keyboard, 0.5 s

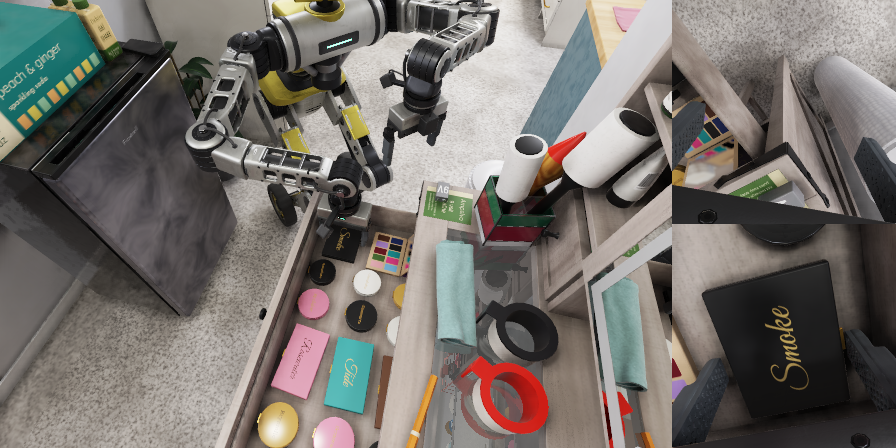R 12 739 469, 0 100 0, -96 0 29, 87. L 157 571 588, 0 100 0, 86 0 50, 110. Camera 1397, -1 83 56, 100 1 0

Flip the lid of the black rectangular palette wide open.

R> a1 e5 x17
